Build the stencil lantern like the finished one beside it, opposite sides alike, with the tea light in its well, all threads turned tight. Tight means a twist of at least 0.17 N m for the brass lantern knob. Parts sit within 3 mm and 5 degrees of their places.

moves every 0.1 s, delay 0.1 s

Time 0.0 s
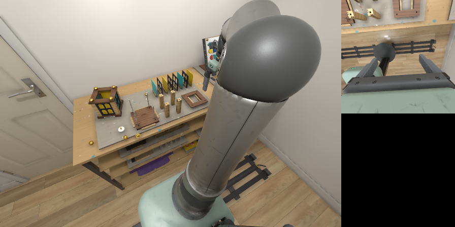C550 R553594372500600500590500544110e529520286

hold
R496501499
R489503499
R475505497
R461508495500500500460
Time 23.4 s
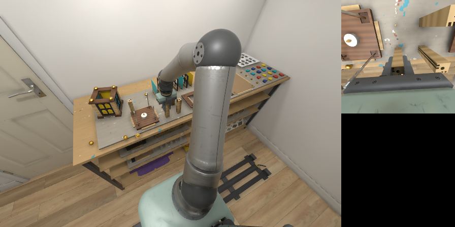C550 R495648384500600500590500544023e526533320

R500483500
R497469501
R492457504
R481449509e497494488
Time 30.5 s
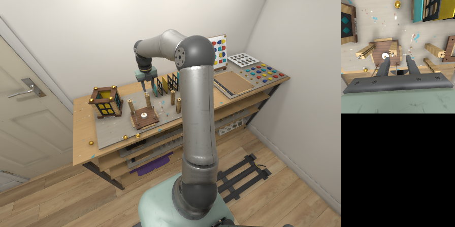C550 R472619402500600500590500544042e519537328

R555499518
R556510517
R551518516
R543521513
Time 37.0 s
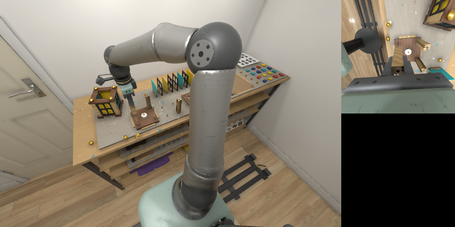C550 R451613362500600500455500590023e521528311

R500523500
R500536500
R500543500
R500546500
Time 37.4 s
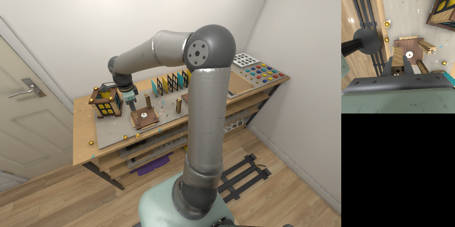C550 R451627362500600500456500590023e520531317

R500543500
R500533500
R500522500
R500513500
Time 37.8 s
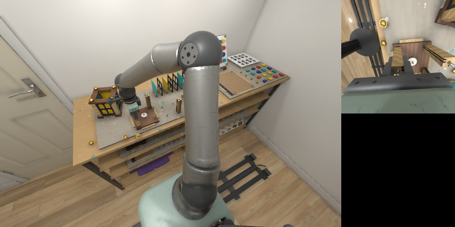C550 R451641362500600500456500590023e518534323

R500508500
R500504500
R500501500
hold
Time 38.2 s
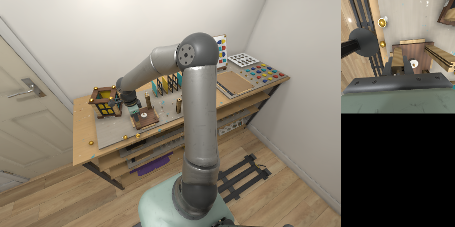C550 R451644362500600500456500590023e517536325

hold
R500500500500500500513
hold
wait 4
R500493500
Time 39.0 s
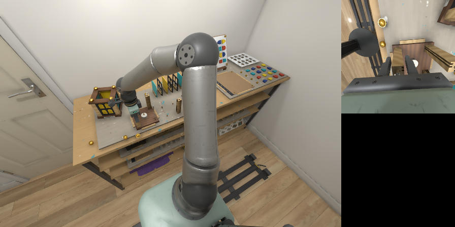C550 R451644362500600500456500590036e517536325

R500484500
R501470500
R505460502e510489483
R519460509
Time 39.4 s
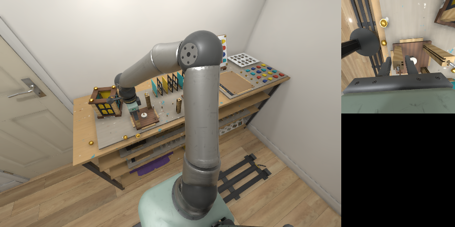C550 R452635362500600501455499590036e520532319

R534467517500500500506
R547478523
R555488527
R559495529499501499500
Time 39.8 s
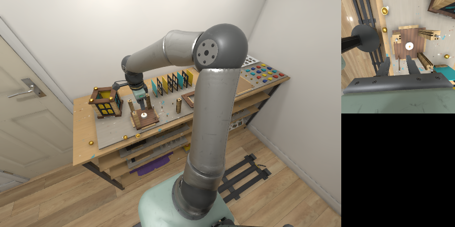C550 R465623369500600501455499590042e526528312

R559499529
R558503529500500500500
R558506528e525507506
R554508526e525509509
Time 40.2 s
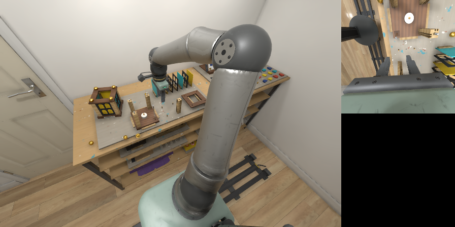C550 R494622383500600500456500590042e538530312

R548511523
R535516517
R522519511
R510517506
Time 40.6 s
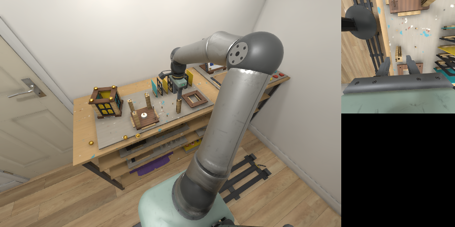C550 R511627392500600500456500590042e545533316

R503512501
R500506500
R500502500
hold
